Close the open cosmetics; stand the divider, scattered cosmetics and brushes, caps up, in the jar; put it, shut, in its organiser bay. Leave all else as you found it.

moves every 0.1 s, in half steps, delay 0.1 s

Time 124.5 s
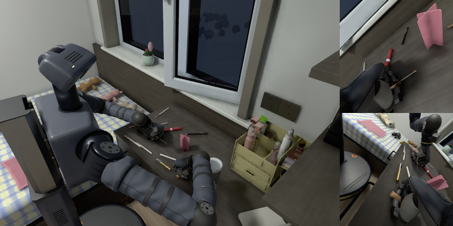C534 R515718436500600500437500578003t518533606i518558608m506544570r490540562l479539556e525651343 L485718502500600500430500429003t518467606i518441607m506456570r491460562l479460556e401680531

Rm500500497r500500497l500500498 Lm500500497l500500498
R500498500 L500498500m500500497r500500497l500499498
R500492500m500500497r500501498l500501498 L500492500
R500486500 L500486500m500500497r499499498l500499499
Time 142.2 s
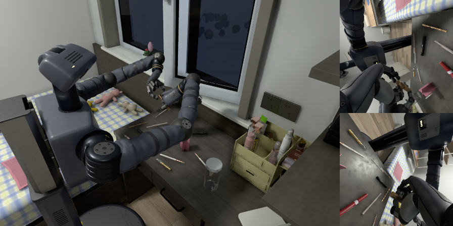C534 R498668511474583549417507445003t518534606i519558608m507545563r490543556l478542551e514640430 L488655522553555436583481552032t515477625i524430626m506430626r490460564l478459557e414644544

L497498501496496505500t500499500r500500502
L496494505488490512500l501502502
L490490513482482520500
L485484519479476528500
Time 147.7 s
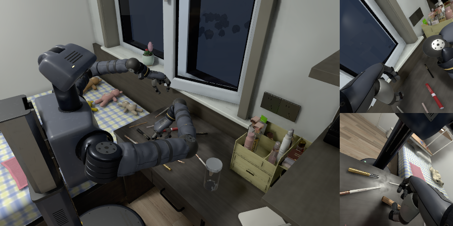C534 R491703484499600502408500462018t517524607i517570609m507543575r490541566l479539560e519653418 L492654533525597507407525475031t515476625i524430626m506430626r490460566l479461560e383633550

Rt501469513i503527511m498545544r497538553l498517543
Rt500474505i505520502m499554531r498566542l493553542
R500500500t497486499i504510499m500539512r499551520l490563521
Rt497495499m500522501r499529501l495542500
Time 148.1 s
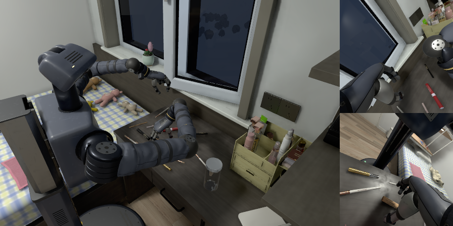C534 R491703484499600502408500462085t518493625i519601625m504584624r488575621l477557605e519653418 L492654533525597507407525475031t515476625i524430626m506430626r490460566l479461560e383633550

Rr500511498l500516494
Rl501507496
Rt500499500
hold
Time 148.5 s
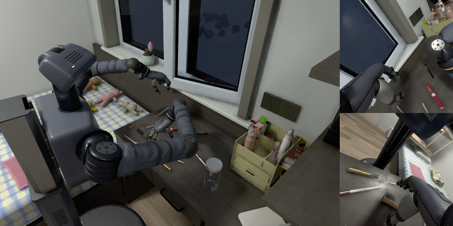C534 R491703484499600502408500462096t515488623i521604625m504606625r488606622l473599605e519653418 L492654533525597507407525475031t515476625i524430626m506430626r490460566l479461560e383633550

R496498500499504502500 L500496500
R486490502498512505500 L500488500
R472480503497524512500 L499480497
R456468504495538520500 L499472497
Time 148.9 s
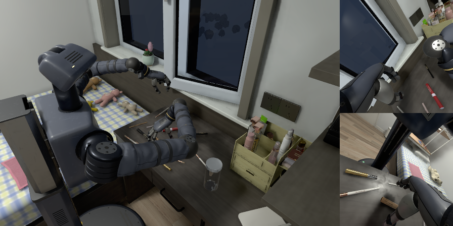C534 R490702484498600501406498466096t515488623i521604625m504606625r488606622l472602603e519653418 L492653533524597507407525475031t515476625i524430626m506430626r490460566l479461560e383632550

R448460507493548525500e511516470 L500464500
R445452510488556532500e510520467 L500454500
R449444512484558539500e509524465 L500448500
R455432512483556543500 L500450500
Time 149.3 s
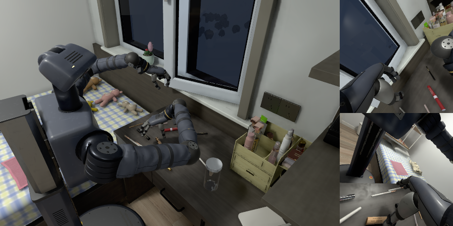C534 R478694486479598499402479501096t515488623i521604625m504606625r488607622l472602603e521657412 L492645533525597507407525475031t515476625i524430626m506430626r490460566l479461560e385630550

R461422513479552546500 L500456500
R470416513480550548500 L499464497
R478412514479548550500e507520459 L498476499
R487410514480546554500e507518459 L500488500
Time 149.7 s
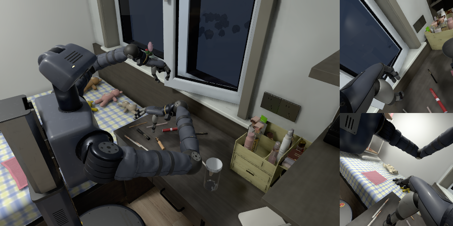C534 R468676489447585501423452543096t515488623i521604625m504606625r488607622l472602603e523662404 L492635533525597507407525475031t515476625i524430626m506430626r490460566l479461560e387626550

R494410513481544555500e504522458
R506412511483542556500e500524456
R515414511486540560500e500522456
R524418511489542559500e498522455
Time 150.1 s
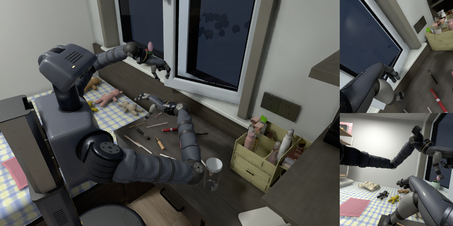C534 R466655492419558513467437570096t515488623i521604625m504606625r488607622l472602603e524666395 L492634533525597507407525475031t515476625i524430626m506430626r490460566l479461560e388626550

R535426509489542559500e497522453
R548436506491544558500
R557448504493548554500
R568462500494550552500
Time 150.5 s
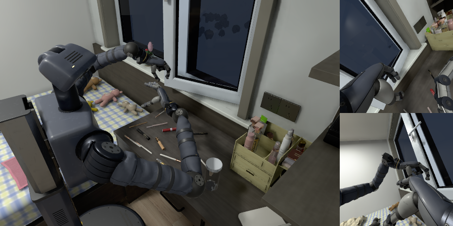C534 R473637495410521538519440578096t515488623i521604625m504606625r488607622l472602603e524670385 L492634533525597507407525475031t515476625i524430626m506430626r490460566l479461560e388626550

R577478495493552549500
R586494489493556545500
R593510479491560540500e512474444
R597528465489562534500e504482447
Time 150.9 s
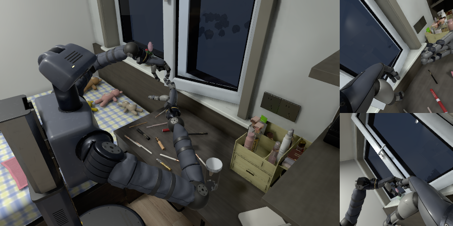C534 R494631495434491575572463559096t515488623i521604625m504606625r488607622l472602603e526665369 L492634533525597507407525475031t515476625i524430626m506430626r490460566l479461560e388626550

R597542456486564531500e500488452
R594550448481562527500e495496454
R587558439479560521500e491500461
R579562428478558519500
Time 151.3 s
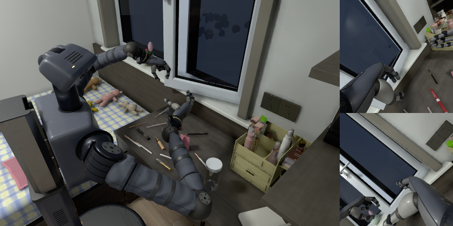C534 R516640485478491597597488521096t515488623i521604625m504606625r488607622l472602603e525664358 L492634533525597507407525475031t515476625i524430626m506430626r490460566l479461560e388626550

R571562422477556516500
R561558420475552513500
R550554424475546511500
R537540438481536507500
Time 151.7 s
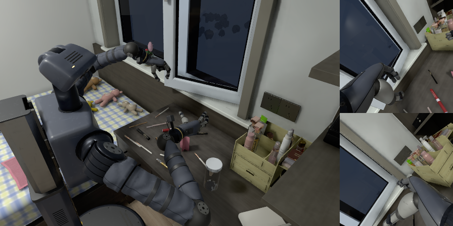C534 R531653469515506599599499485096t515488623i521604625m504606625r488607622l472602603e524664352 L492634533525597507407525475031t515476625i524430626m506430626r490460566l479461560e388626550

R525528459487524505500
R513512482493512501500
hold
hold
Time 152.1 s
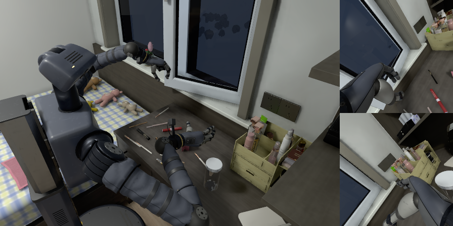C534 R538659459533516593594500466096t515488623i521604625m504606625r488607622l472602603e522665350 L492634533525597507407525475031t515476625i524430626m506430626r490460566l479461560e388626550

hold
R500500500 B500500498
B501500490
B502500476
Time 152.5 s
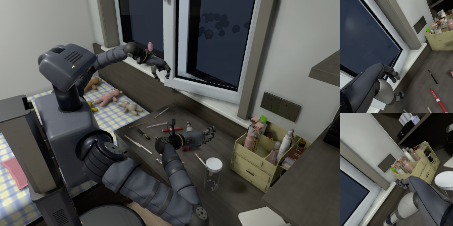C534 R538659459534516593594500466096t515488623i521604625m504606625r488607622l472602603e522665350 L492634533525597507407525475031t515476625i524430626m506430626r490460566l479461560e388626550

R501502498 L503500499 B503500461
R502502496 B503500448
R502500496 L503500497 B504500439
B505500432
